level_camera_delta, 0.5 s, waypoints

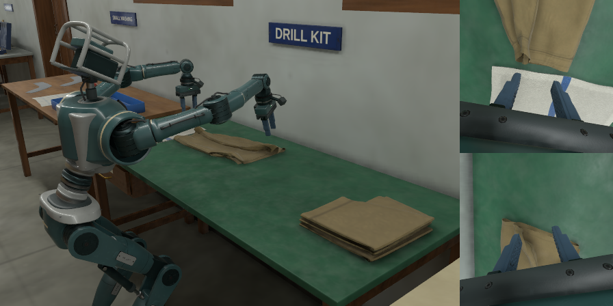R 143 577 1802, 19 97 14, -41 21 -89, 50. L -216 580 2163, 0 100 -1, -81 -1 -59, 50. Base. Camera 1519, -1 35 94, 100 4 0

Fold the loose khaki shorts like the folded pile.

R408538598498521510503 L574536424501499501503 B500500500
